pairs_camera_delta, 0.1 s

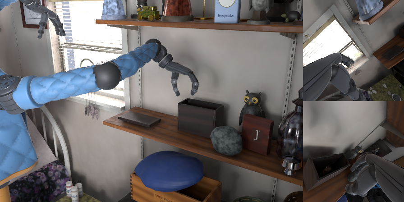R 137 -38 1219, 14 97 21, 98 -10 -17, 42, tips 17 17 124, 26 76 125, 6 76 125, -15 77 121. L -451 -300 1348, 1 95 32, -59 27 -76, 96, tips 17 13 122, 29 -106 124, 6 -107 125, -18 -107 121. Camera 563, -2 -95 -32

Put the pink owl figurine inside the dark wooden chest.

R: position x=-18 y=+4 z=-20 rotation rx=-0.1 ry=-0.1 rz=+0.4 thumb thumb_x=+0 thumb_y=+0 thumb_z=+0 index index_x=+0 index_y=+0 index_z=+0 middle middle_x=+0 middle_y=+0 middle_z=+0 ring ring_x=+0 ring_y=+0 ring_z=+0 | L: position x=+0 y=+0 z=+1 rotation rx=+0.0 ry=+0.0 rz=-0.1
